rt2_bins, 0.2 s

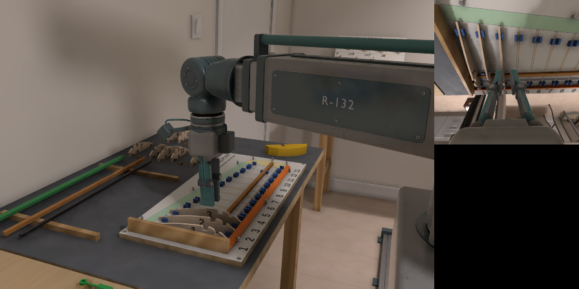R 473 -204 61, -6 2 -100, -1 -100 -2, 15. Camera 171 502 397, 36 -89 -29, -92 -39 2

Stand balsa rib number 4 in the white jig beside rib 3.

0 140 97 133 128 128 106 202
